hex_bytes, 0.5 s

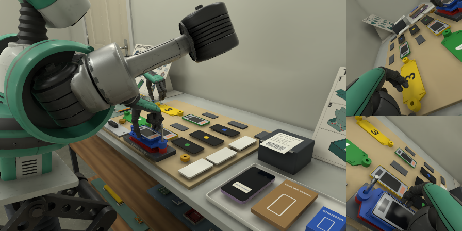R -100 363 787, 0 100 -1, 77 0 64, 50, tips 15 14 124, 23 78 125, 7 78 125, -10 43 56, -22 41 51. L -94 379 1211, 13 99 -11, -73 17 67, 50, tips 15 -14 124, 24 -80 126, 7 -79 125, -10 -41 66, -21 -39 59. Base. Camera 437, -1 37 93, 100 3 0

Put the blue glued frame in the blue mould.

8128188658367E5801A29800800800800800800800800800800800800800800800800800800800800800798800800800800800800800800800800800800800800800800800800
